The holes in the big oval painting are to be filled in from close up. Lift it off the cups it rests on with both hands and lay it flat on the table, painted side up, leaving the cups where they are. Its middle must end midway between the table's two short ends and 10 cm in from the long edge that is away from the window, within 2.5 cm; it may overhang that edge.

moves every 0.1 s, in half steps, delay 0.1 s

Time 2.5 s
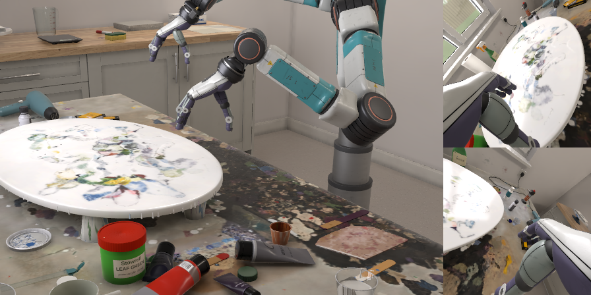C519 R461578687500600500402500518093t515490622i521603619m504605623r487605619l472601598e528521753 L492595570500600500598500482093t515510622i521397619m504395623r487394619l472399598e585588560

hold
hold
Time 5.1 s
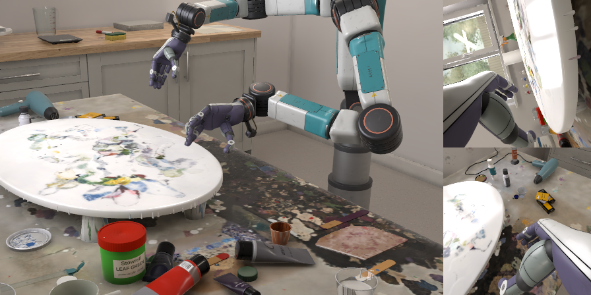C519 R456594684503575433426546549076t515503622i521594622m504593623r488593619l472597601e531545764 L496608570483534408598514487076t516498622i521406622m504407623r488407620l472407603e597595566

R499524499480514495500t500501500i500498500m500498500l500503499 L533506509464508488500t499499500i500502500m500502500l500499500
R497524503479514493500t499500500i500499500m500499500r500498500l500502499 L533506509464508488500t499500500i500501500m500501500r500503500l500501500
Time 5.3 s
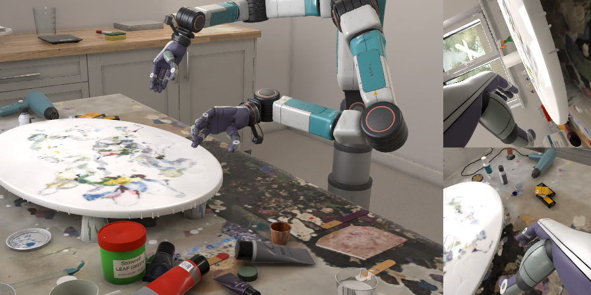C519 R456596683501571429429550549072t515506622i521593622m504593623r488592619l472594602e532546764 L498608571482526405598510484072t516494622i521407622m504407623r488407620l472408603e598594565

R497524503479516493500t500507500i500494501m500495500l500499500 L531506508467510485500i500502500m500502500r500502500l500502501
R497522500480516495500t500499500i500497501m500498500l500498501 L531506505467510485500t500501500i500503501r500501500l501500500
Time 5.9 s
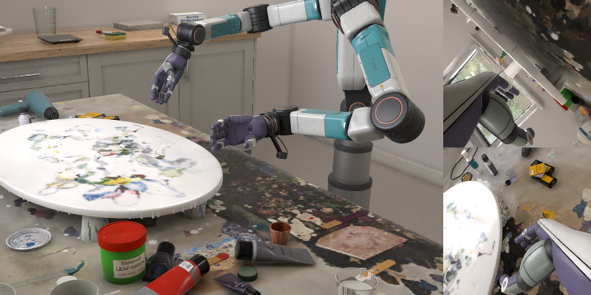C519 R454604683491551414442567546064t515509622i521586623m504589623r488589619l472591603e536558767 L509610574469490405594483471064t515491622i521415623m504411623r488412620l472411604e603584558

R499524499480514495500t500498500 L525512502467516488500t501491499i500504500m500503500l500502501
R497524497480514495500t500501500r500498500l500497501 L524514501467516488500t500500499i500501500m500503500r500502500l501500500
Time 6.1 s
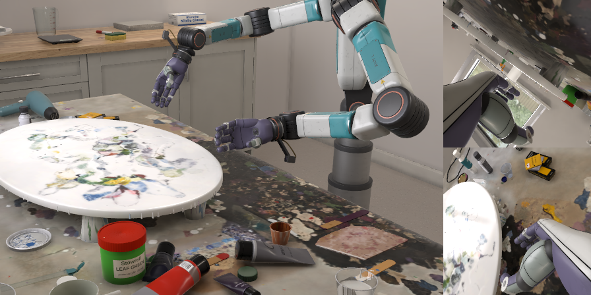C519 R454606683487544411446572544063t515509622i521586623m504588623r488588619l472593603e537561767 L511610574463481409591475468062t515491622i521414623m504412623r488413620l472411604e604580556

R497522497479516493500t500504500i500496500m500498500l500494502 L521516501469516486500t500501500i500501500m500501500l500502501
R497524497479516493500t500499500i500499500l500501500 L521516501470516485500t500497500i500503500m500502500r500503500l500503501
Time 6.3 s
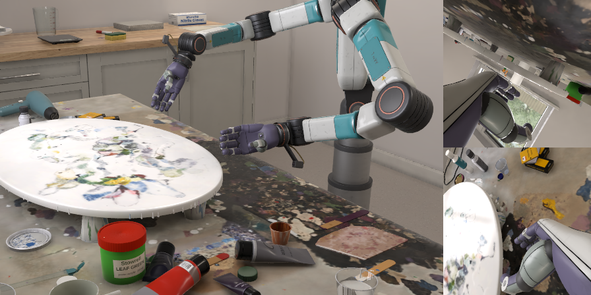C519 R453609682483538409450577541063t515509622i521586623m504588623r488587619l472591603e538564767 L513612575456472415588466466057t515488622i521416623m504414623r488414620l473412604e604577554

R497524497480516495500t500501500i500499500m500497500r500498500l500500501 L521518501470516485500t500500501i500500499m500502500
R497524494480514495500t500505500i500498500r500497500l500497501 L517518500469516486500t500498500i500501500r500502500l500502501
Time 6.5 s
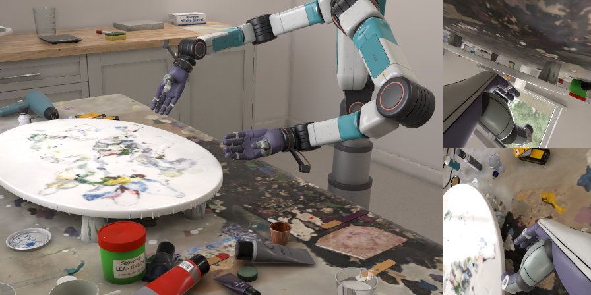C519 R453610682480533408454580538059t515511622i521583623m504586623r488586619l472590604e539566767 L515613575451467420585460465058t515488622i521417623m504414623r488415620l472413605e604575553

R496524493479514493500t500499500i500500499m500499500r500499500l500501500 L516518498469516483500t500491499i500505500m500505500
R496524493479516493500t500502500i500498500m500497500r500497500l500499500 L513518498470516482500t500499500i500501500m500503500r500502500l500502501
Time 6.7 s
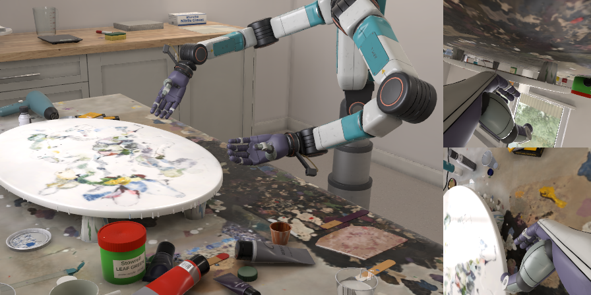C519 R452613681474524406459585533056t515513622i521583623m504585623r488584619l472589604e541570766 L517615575442459429579449466055t515487622i521418623m504416623r488416620l472415606e603571551

R494522492480516495500t500503500i500498500m500498500l500497501 L510518498470516482500t500499500i500502500m500501500
R494524492480514495500t500511499i500494501m500496500l500493502 L508520497470516482500t500504500i500498500m499500500
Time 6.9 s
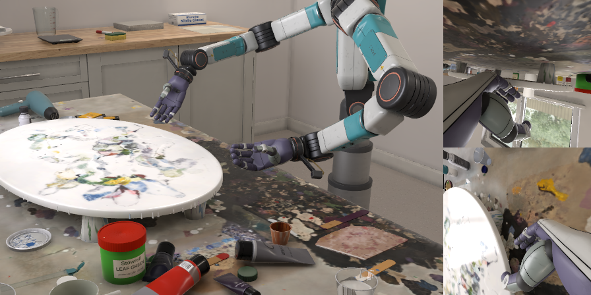C519 R452616680469518407463588529056t515512622i521582623m504583623r488583619l472589604e542574765 L518617576435456438573440467049t515483622i521420623m504419623r488417620l472416606e601568549

R494524492482514493500t499500500i500499500m500498500l500502499 L506518497471516481500t500502500i500499500e472472486
R496522490479516493500t500499500i500499500m500499500l500501500 L501516496471514481500
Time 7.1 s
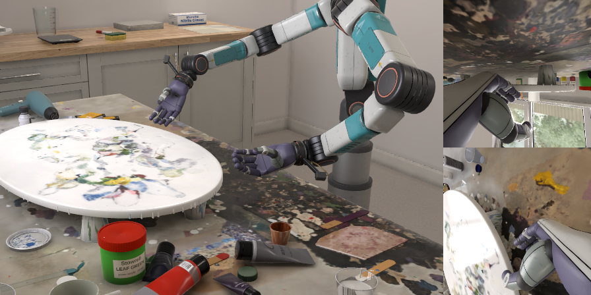C519 R451618680465511407466591524047t515518622i521579623m504581623r488582619l472585605e543577764 L519619576428454447566431470051t515485622i521420623m504418623r488418620l472417606e598565547

R496520490479516493500t501503499i500497499m500499499l500498501 L499516496471514481500
R496520490480516495500t500499500i500502500m499500500l500501500 L497516494473514479500m501500500
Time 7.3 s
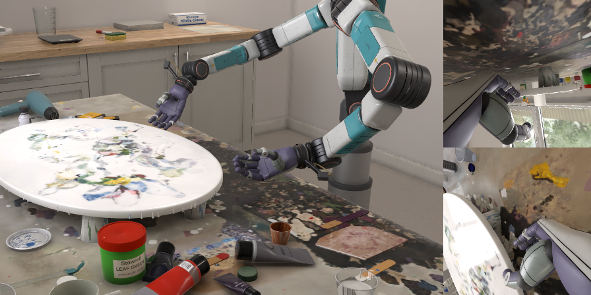C519 R450621678459505409470594518050t515515622i521579623m504581623r488582619l472588605e544580762 L518621575422454457559423475052t515486622i521419623m503419623r488418620l472417606e595562546

R496518490480516495500i500503500m500501500l501496501 L494514494474512478500
R496518490479514493500m500501500 L491512494473512476500
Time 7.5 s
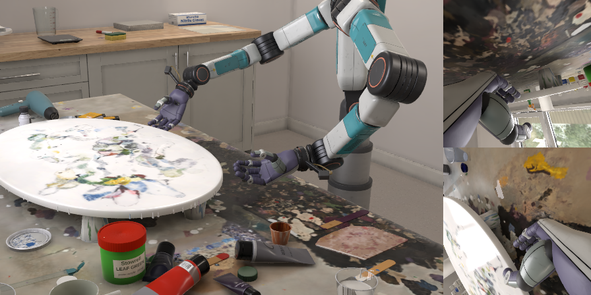C519 R449622678455501411472595515046t515518621i521578623m504580622r488582619l472586605e544581761 L518623575418456463553418479052t515486622i521419623m504419623r488418620l472417606e594560545

R497514492479514493500t500498500 L493508496471512478500
R498512493480516495500 L493506496473512476500e446460495
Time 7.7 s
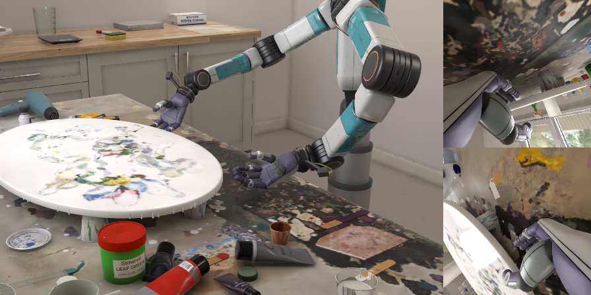C519 R448624676449493414476597507051t515515622i521581623m504581623r488582619l473584606e546585759 L516625575412461474543411487052t515486622i521419623m504419623r488418620l472417606e587554544

R501512493480516495500 L494506497474510475500e436456497
R500510494480514495500 L493504496474510475500
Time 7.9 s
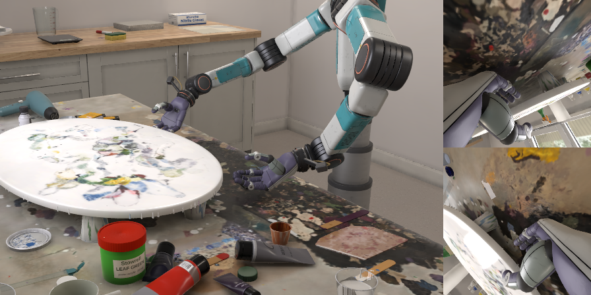C519 R448625676444488418479598501052t515514622i521581623m504581622r488582619l473583606e547588757 L516626575407467482534406495052t515486622i521419623m504419623r488418620l472417606e581549543

R499508496483512495500 L496502496476508479500
R500506497486510495500 L497500497480508483500
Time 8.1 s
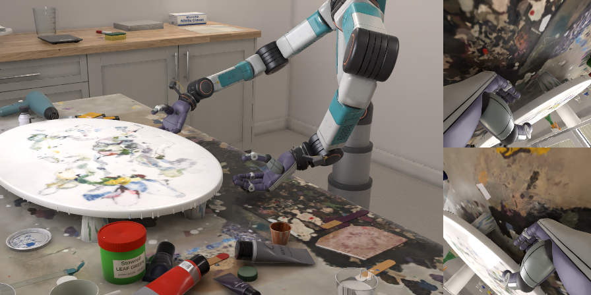C519 R448626675439484422481598494052t515514622i521581623m504581622r488582619l473583606e548590756 L515626575404475488525403503052t515486622i521419623m504419623r488418620l472417606e575545544

R500504497490508496500 L499502499487504487500
R500502497493506499500 L497500500493502493500
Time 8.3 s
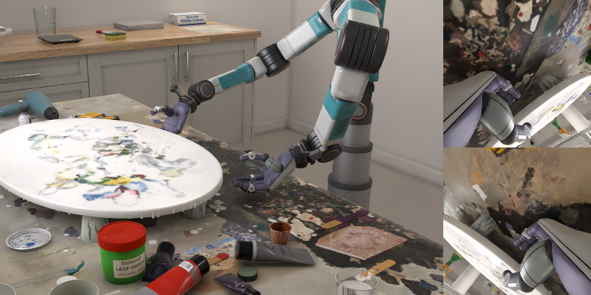C519 R448627675436481425483598490052t515514622i521581623m504581622r488582619l473583606e549591755 L514627574402480492520402510052t515486622i521419623m504419623r488418620l472417606e572543544

L500498500497502497500
hold
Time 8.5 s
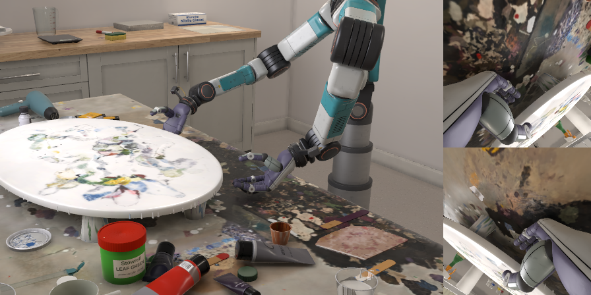C519 R448627675435480427483598488052t515514622i521581623m504581622r488582619l473583606e550592755 L514627574402481493518402511052t515486622i521419623m504419623r488418620l472417606e571542544

L500500500
hold
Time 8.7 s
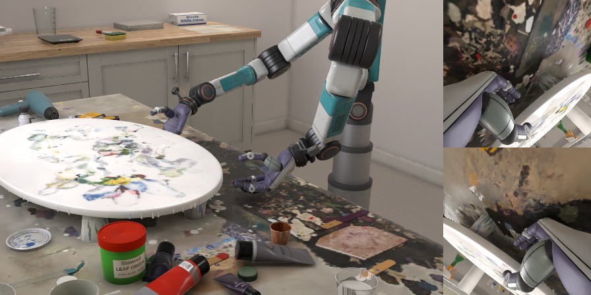C519 R448627675435480427482598488052t515514622i521581623m504581622r488582619l473583606e550592755 L514627575402482494517402511052t515486622i521419623m504419623r488418620l472417606e571542544

R500498497t500501500i500499500m500499500r499498500l500501500 L496500499t500499500i500502500m500502500r500502500l500502500
R488498483t500502500l500498500 L477498497t500497500i500503500m500501500
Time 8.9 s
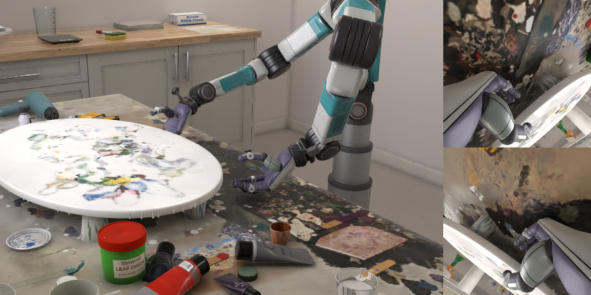C519 R448627675435480427482598488052t515514622i521581623m504581622r488582619l473583606e550592755 L514627574402482494517402511052t515486622i521419623m504419623r488418620l472417606e571542544

R474498466t501509499i500495500m500498500r500495500l500495501 L456498496t500491499i500506500m500503500r500506500l500504501
R464498451t500502500i500498500m500498500r500498500l500499500 L439498494t500498500i500503500r500502500l500499500
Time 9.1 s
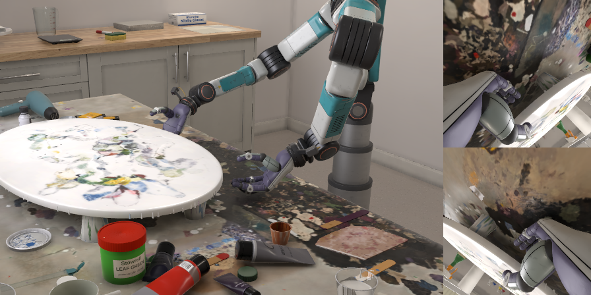C519 R447627673435480427482598488051t515515622i521581623m504581622r487580619l473583606e549592753 L512627574402482493518402511050t515485622i521421623m504420623r488419620l472419606e571542544

R462498447t500502500i500495500m500496500r500495500l500499500 L432498492500498500500t500499500i500504500m500505500r500504500l500502501
R467498451i500495500m500496501r500495500l500497501 L438498492i500505500m500505500r500505500l500504501
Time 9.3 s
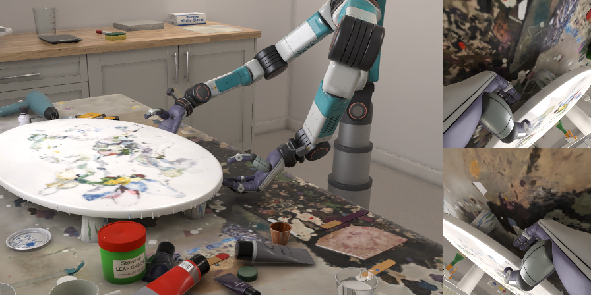C519 R442627667435479427482598488044t515519621i521578623m504579623r487578619l473580606e544590744 L504627573402482493518402512043t515481622i521424623m504422623r488422620l472419607e572544544

R473500459i500495500m500496500r500495500l500493501 L450500494t500499500m500505500
R481500471t500502500i500494500m500495500r500495500l500490501 L466500495t500497500i500504500m500505500r499505500l501505501
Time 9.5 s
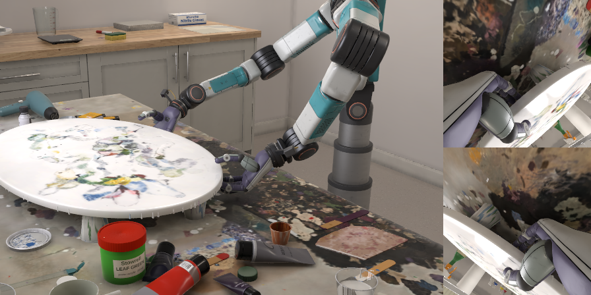C519 R438627661435479427482598488041t515519622i521574623m504576623r487574619l472578607e541590737 L497627572402481493518402512040t515481622i521427623m504425623r488425620l472422607e575546544

R488500483t500503500i500494500m500495500r500495500l500491501 L480498497t500496500i500504500m500505500r499506500l501506500
Rt500504500i500494500m500495500r500495500l500492500 Lt500496500i500504500m500505500r500505500l500505500
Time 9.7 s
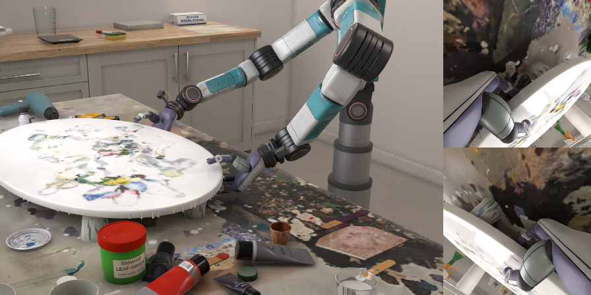C519 R437627659435480427482598488037t515520622i521571623m504573623r487571619l472572608e540589734 L494627572402481493518402512036t515480622i521429623m504428623r487428620l472425608e575547544

Rt500504500i500494500m500495500r500495500 Lt500496500i500505500m500505500r500506500l500505500
R500498500t500504500i500494499m500495500r500495500l500499500 Lt500496500i500505500m500505500r500506500l500506500
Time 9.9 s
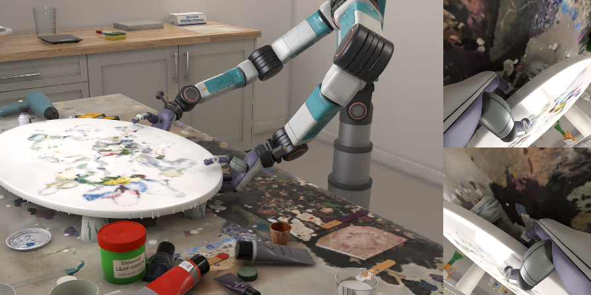C519 R436627658435480427482598488033t515522622i521568623m504571623r487569619l472568608e540589734 L493627572402482493517402512032t515478622i521432623m504431623r487431620l473429608e575547544

Rt499504500i500494499m500495500r500495500l500498500 L500500500t500496500i500505500m500505500r500506500l500506500
Rt499504500i500499500m500495500r500495500l500496500 Lt500495500i500501500m500505500r500506500l500505500
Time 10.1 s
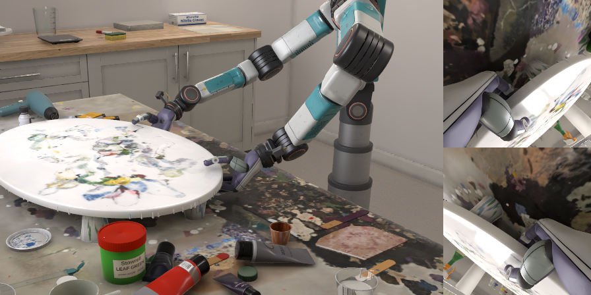C519 R436627658435480427483598489026t516525622i521565623m504567623r487565619l472566608e540589734 L493627572402482493517402512025t515475622i521435623m504435623r487436620l472433608e575548544

Rt500504500i500501500m500495500r500495500l500494500 Lt500495500m500505500r500506500l500504500
R501498501500498500500t500505500m500495500r500497500l500495500 Lt500495500m500501500r500506500l500504500
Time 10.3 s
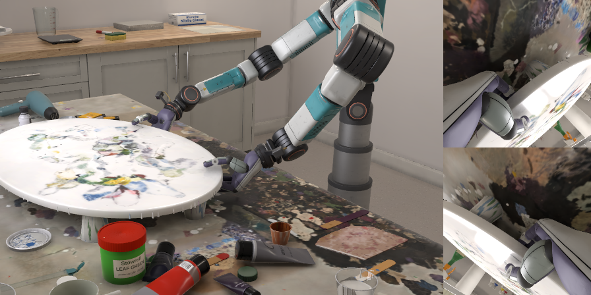C519 R436627658435480427483598489023t515527622i521565623m504564623r487562620l472563608e540589734 L493627572402482493517402512021t515472622i521435623m504437623r487439620l472436608e575548544

Rt500505500m500500499r500500499l500495500 Lt500495500r500501499l500504500
R500496500500500500500t500505500m500501499r500500499l500494499 Lt500495500l500504500
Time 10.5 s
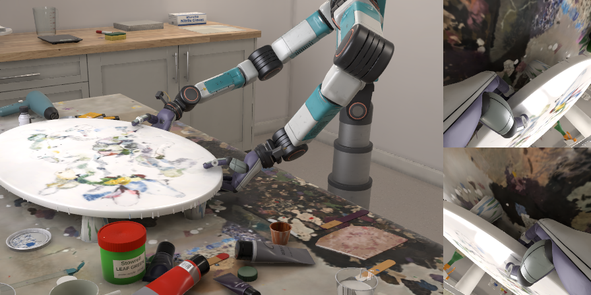C519 R436627658436480426483598489019t515530622i521565623m504563624r487561620l472560608e540589734 L493627572402482493517402512018t515469622i521435623m504437623r487441620l472438608e576548544

Rt500505500l500494499 Lt500498499i500503499m500502499r501503499
Rt500505500l501500500 Lt501486495i500510498m500506498
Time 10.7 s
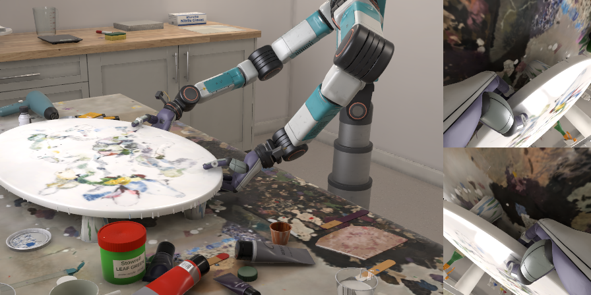C519 R436627658435480426483598489018t515532622i521566623m504565623r487562619l472558608e540589734 L493627572402482493517402512017t515468622i521435623m504437623r487440620l472441608e575548544

Rt501507498i500497500m500498500l501505500 Lt503475488i499517495m500510496r501505498
Rt502519492i500490498m500494498r501498499l501504500 Lt504469484i499520494m500512495r501507497
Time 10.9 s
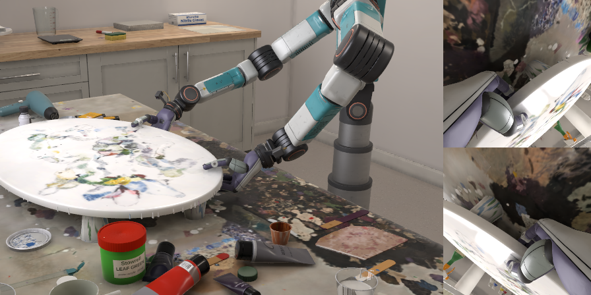C519 R436627658435480426483598489017t515534622i521566623m504565623r487562619l472558608e540589734 L493627572402482493517402512014t516467622i521437623m504438623r488440620l472442608e575548544

R501498501t504529485i499483495m501490496r501496499 L503496500
R501498501t504530484i499482494m501490496r501495498 Lr500506498
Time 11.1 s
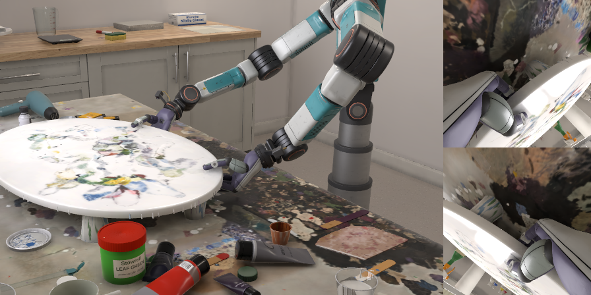C519 R436627658435480426483598489014t515535622i521565623m504564623r488563619l473561608e540589734 L493627572402482493517402512013t516466621i521437623m504439623r488441619l472442608e575547544

Rt504530484i499481494m501489496l500498500
Rm500489496l500499500 Li499520494
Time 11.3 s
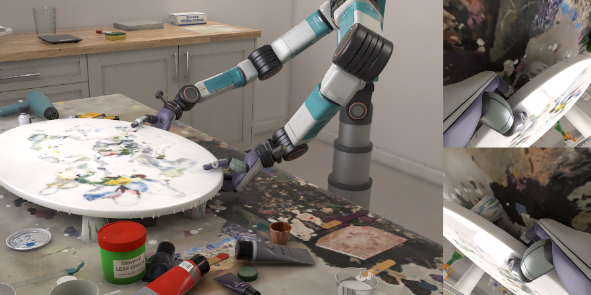C519 R436627658435480426483598489013t515536621i521564623m504564622r488562619l472562608e540589734 L493627572402482493517402512013t516465621i521437623m504438623r488441619l472442608e575547544

Rr500496499l500498500
Rl500498500
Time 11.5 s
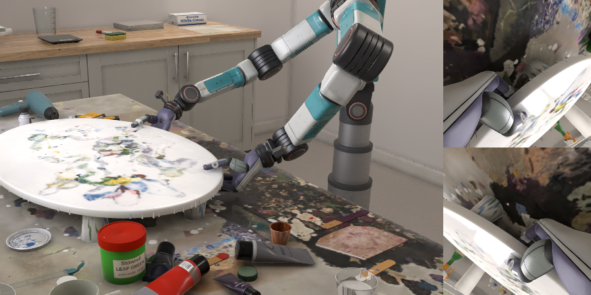C519 R436627658435480426483598489013t515536621i521564623m504563623r488562619l473560608e540589734 L493627572402482493517402512013t515465621i520437623m504438623r487441620l472442608e575547544

R501494501499500501500 L501492501500500503500
R501486501496500504500l500501500 L501486501497500506500
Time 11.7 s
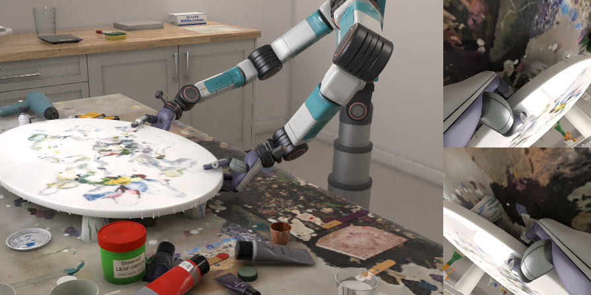C519 R436627658435480426483598489013t515536621i521564623m504563623r487562619l472559608e540589734 L494627572402482493517402512013t515466621i520437623m504438623r487441620l472442608e575547544

R501480501493500510500 L500480500493500513500
R503476500489500514500 L500476500489500517500e510514501
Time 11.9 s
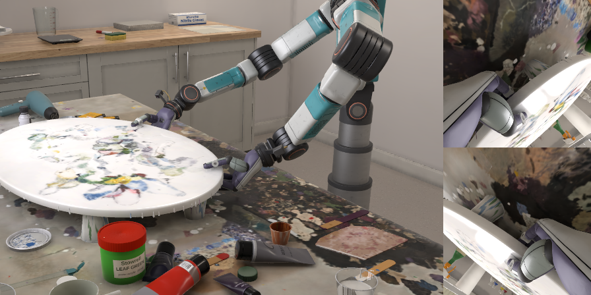C519 R436625658436478427481597487013t515536622i521564623m504563623r487562619l473560608e541589734 L493625572402480493519403514013t516466621i520437623m504439623r487441619l472442608e575548544

R501470499486500517500 L500470500488500521500
R500464500486500520500 L500466500486502523500t503469483m501510496r501503499
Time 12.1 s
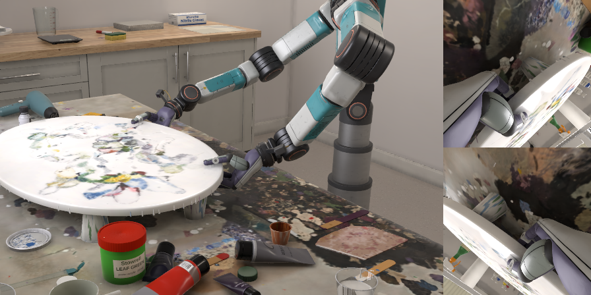C519 R436623658437472427476596484014t516535622i521564623m504563622r487561619l473560608e543592733 L493623572404473494525405518013t517467622i519437623m504440622r487443619l472442608e576549544

R501460501489500517500 L501462499488500521500
R503450500489500514500 L500454500490500519500
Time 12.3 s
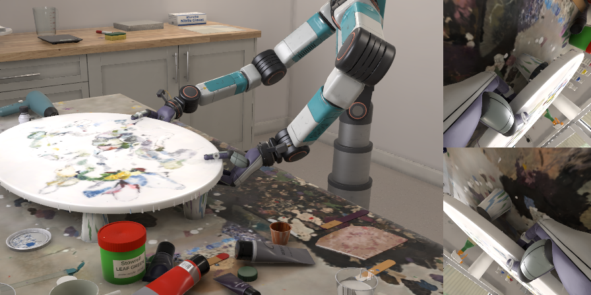C519 R436620658439466428470593480014t517535622i520565623m504564622r488561619l473560608e544594732 L493619572406467496531408522014t518467622i519437623m504440622r488444619l472442608e576549544

R501444501492502511500 L500452500493500516500t500468483r500501500
R503452500 L501460499
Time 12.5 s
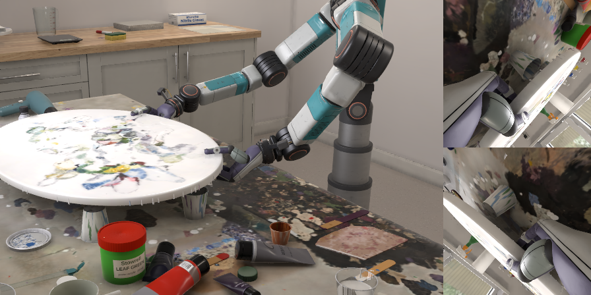C519 R436615658440462429467592478014t517535622i520565623m504564622r487561619l473560608e544593734 L493614572407463496535410525014t518467622i519437623m504439622r488444619l472442608e573544544

R503464500494500506500 L501472499
Rt501531483i500479494
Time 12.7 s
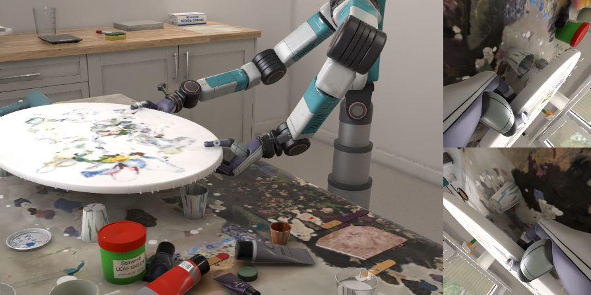C519 R436612658440462429466592479014t517535622i520566623m504564622r487561619l473560608e543592736 L493611572407463497535410525014t518467622i519436623m504439622r488443619l472442608e569540544

R506484500 Lt499468483
hold
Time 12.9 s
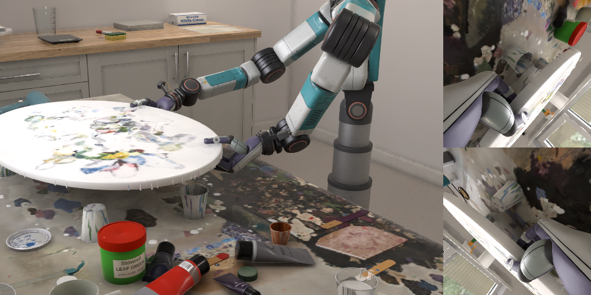C519 R436611658441462429466592478014t517535622i520566623m504564622r487561619l473560608e543592736 L493611572407463496535410525014t518467622i519436623m504439622r488443619l472442608e569540545

hold
R519486510 L516494510
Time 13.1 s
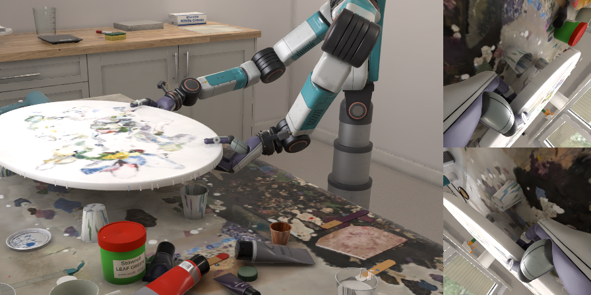C519 R436611658441462429467592478014t517535622i521566623m504564622r487561619l473560608e543591736 L493611572407463496535410525014t518467622i519436623m504439622r488443619l472442608e569540545

R534486519 L530494518t498468483
R548486528 L543494525497502509500
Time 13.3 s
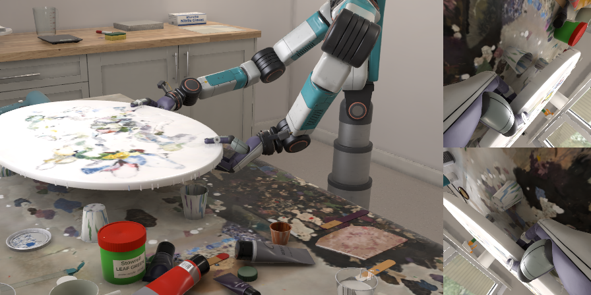C519 R437611659440462429467592478014t517535622i521566623m504564622r487561619l473560608e544591741 L495611573407463496535410525014t518467622i519436623m504439622r487443619l472442608e569540544

R558486529 L550494526
R571486533494502506500t500530484 L558496529499502510500
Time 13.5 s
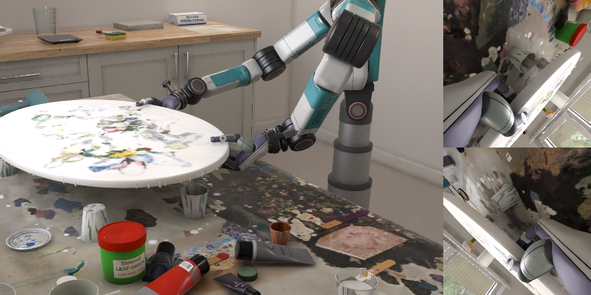C519 R442611663441462429467592479014t516535622i521566623m504564622r487561619l473560608e547593747 L499610576407463497535410525014t517467622i519436623m504439623r487443619l472442608e569541544

R583488538494504506500 L567496532499504510500
R591486544494506506500 L573494534497506509500t497468483
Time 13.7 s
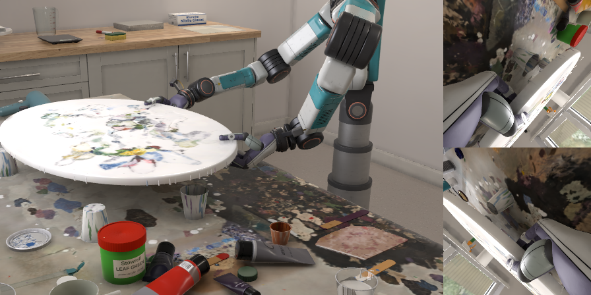C519 R450611667440462430467592479014t516535622i521566623m504564622r487561619l473560608e557601751 L506611579407463498535410524014t517467622i519436623m504439623r487443619l472442608e571542544

R595486545494506506500 L574494536497506509500
R598490545493506507500 L575496534499506510500
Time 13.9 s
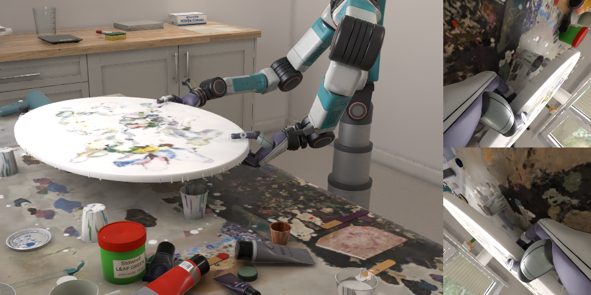C519 R459611672438462431467592480014t516535622i521566623m504564622r487561619l473560608e569607754 L513610583407463500536410524014t517467622i519436623m504439623r487443619l472442608e573543544

R598488542493506507500 L577498533499506510500
R598492542493508507500 L577498533499508510500
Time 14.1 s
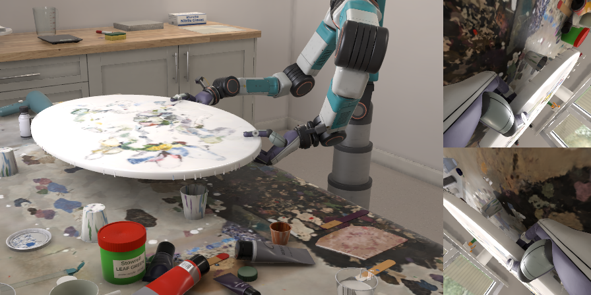C519 R469611677436462433466592480014t516535622i521566623m504564622r487561619l473560608e581611757 L522610587407463502536410523014t517467622i519436623m504439623r487443619l472442608e577546543

R598496542496508507500 L577500533499508510500
R598498542496506507500 L577504533499506510500t496468483i502522493r500501500e562544502
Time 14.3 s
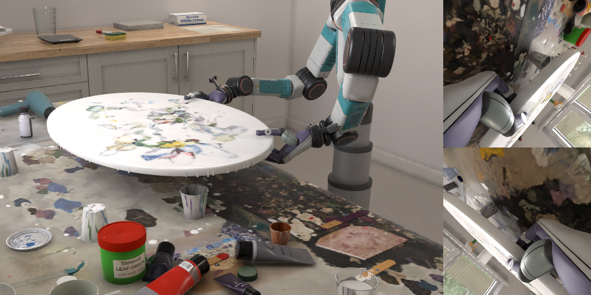C519 R480611682434462435465592481014t516535622i521566623m504564622r487561619l473560608e593613759 L530611591407463505537410522014t517467622i519436623m504439623r487443619l472442608e582549543

R598500542493506507500 L577506533497506509500e564544506
R597504544493506507500 L575508534497508509500
